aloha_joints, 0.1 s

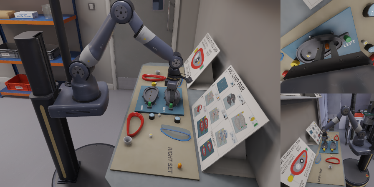R joints 9 45 82 0 53 15, 542 -76 50, 0 0 -100, -40 -92 0, 21. Torso joints 542. Base. Camera 307 -953 625, 6 85 -52, 100 -7 -1
[0.157, 0.777, 1.431, -0.002, 0.928, 0.257, 0.19, 0.542, 0.000, 0.000, 0.000]

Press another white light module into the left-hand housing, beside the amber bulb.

[0.160, 0.733, 1.419, -0.002, 0.982, 0.258, 0.19, 0.542, 0.000, 0.000, 0.000]
